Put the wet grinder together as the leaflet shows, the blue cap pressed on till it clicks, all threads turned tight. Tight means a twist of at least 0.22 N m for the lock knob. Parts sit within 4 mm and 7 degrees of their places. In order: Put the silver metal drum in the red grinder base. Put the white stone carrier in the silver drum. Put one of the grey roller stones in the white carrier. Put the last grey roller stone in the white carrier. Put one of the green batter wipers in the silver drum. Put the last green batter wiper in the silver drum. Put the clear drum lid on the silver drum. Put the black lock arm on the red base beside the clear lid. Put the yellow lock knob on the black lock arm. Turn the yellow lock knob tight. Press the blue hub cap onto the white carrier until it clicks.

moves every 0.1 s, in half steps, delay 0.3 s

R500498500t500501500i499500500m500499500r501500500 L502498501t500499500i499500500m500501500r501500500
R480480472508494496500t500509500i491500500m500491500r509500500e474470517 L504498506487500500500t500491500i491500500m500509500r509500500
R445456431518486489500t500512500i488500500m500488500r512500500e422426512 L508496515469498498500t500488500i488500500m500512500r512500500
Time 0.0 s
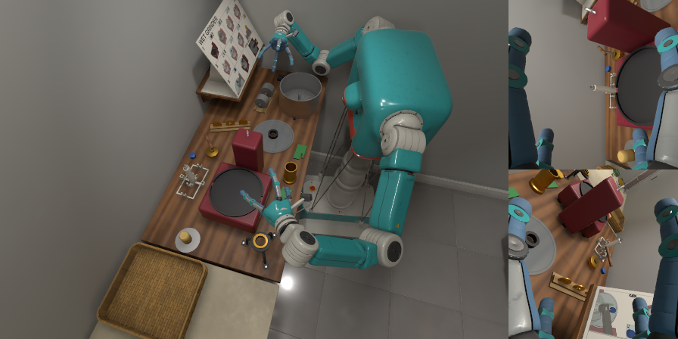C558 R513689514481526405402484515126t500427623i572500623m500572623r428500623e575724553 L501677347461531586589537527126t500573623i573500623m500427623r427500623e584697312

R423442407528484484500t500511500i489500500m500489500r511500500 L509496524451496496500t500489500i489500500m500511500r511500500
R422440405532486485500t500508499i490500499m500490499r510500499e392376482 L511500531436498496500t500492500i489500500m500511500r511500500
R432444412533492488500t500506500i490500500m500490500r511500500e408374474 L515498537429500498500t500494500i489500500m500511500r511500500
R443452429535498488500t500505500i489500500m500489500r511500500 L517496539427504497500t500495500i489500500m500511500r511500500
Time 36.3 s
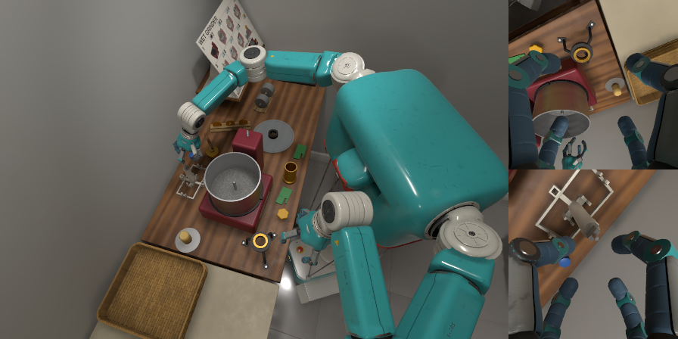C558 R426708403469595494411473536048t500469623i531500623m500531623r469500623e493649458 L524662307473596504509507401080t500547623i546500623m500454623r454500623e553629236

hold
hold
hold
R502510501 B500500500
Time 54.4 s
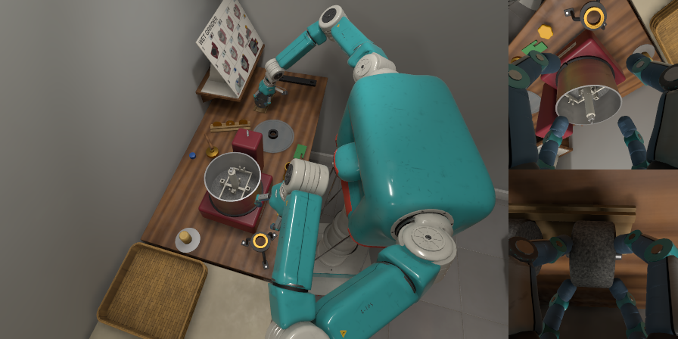C558 R498744513474595517410483459049t500469622i532500623m500531622r467500622e568647508 L509662327475596512479507402080t500547623i546500623m500454623r454500623e516629251

R502474501
R501454496
R500444481502500501500
R499442460503498499500
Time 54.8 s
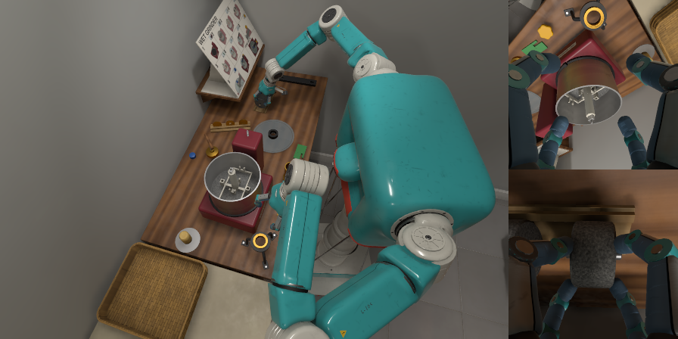C558 R498742513475595517410484458049t500469622i532500623m500531623r468500622e568645509 L509662327475596512479507402080t500547623i546500623m500454623r454500623e516629251

R497440438
R494438422501500503500
R490434415499500504500
R488432416497498503500e487480496
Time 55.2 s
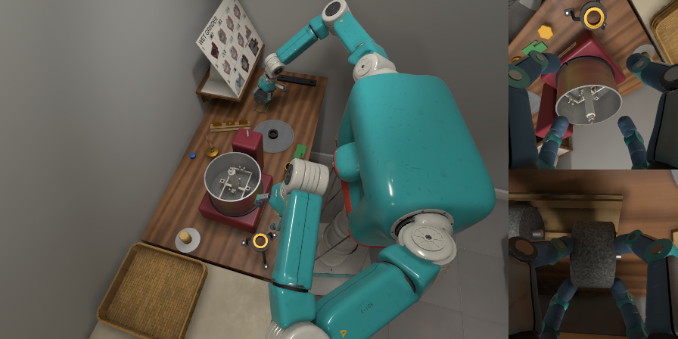C558 R498732507475595518411485458049t500469622i532500623m500531623r468500622e570639509 L509662327475596512479507402080t500547623i546500623m500454623r454500623e516629251

R486434420495498503500e481482494
R484432419493498502500
R482428420493498502500
R481428422495498503500
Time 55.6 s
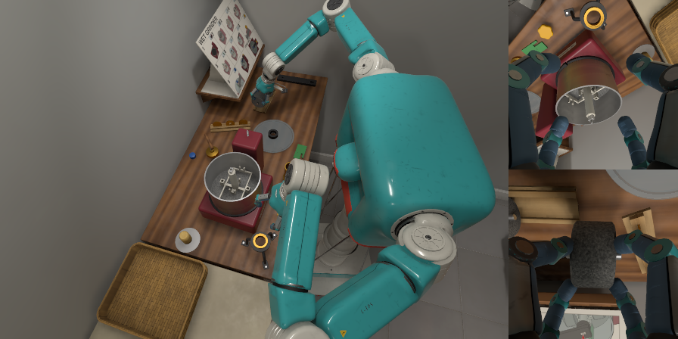C558 R495719489473595517411483457049t500469622i532500623m500531623r468500622e567635508 L509662327475596512479507402080t500547623i546500623m500454623r454500623e515629251

R479428424494498504500
R475426422492496504500
R474428426493496502500
R472428426493498502500
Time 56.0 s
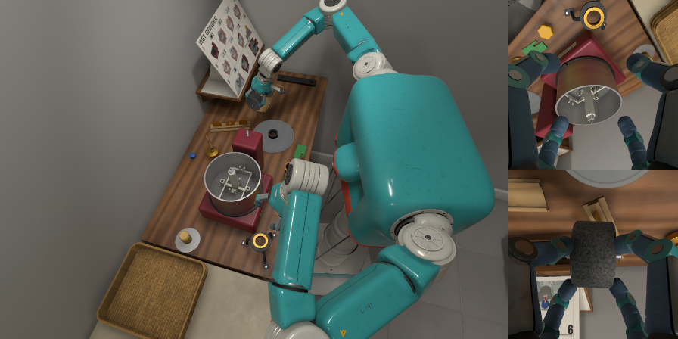C558 R491704471472595513412479457049t500469622i532500623m500531623r468500622e561634506 L509662327475596512479507402080t500547623i546500623m500454623r454500623e515629251

R470430425493498502500
R471434423493498502500
R469436420494498504500
R470442419494498504500e436494458
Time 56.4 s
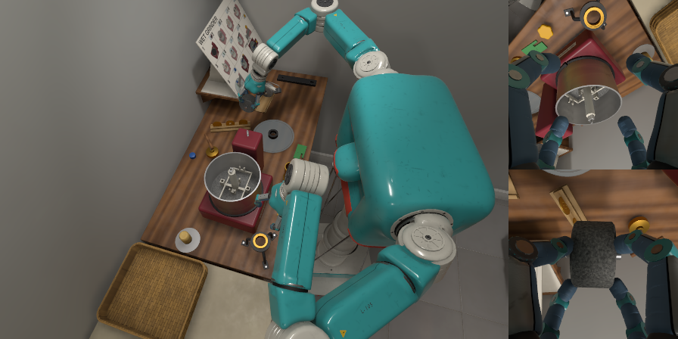C558 R484689455470595507413476456049t500469622i532500623m500531623r468500622e550634502 L509662327475596512479507402080t500547623i546500623m500454623r454500623e516629251

R472452413493498502500e434494451
R474462407491496501500e437496448
R477476402491496501500e436502439
R484490400494498500500e439508436
